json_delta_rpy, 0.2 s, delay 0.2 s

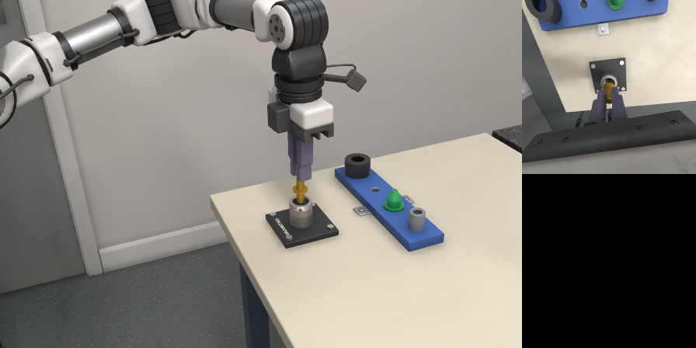R 660 -281 106, 0 1 -100, 0 -100 -1, 11. Base. Camera 282 -966 541, 36 79 -49, 90 -44 -5

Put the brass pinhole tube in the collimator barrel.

{"arm": {"position": {"x": -0.1, "y": 0.1, "z": -4.9}, "grip": 0.00}}
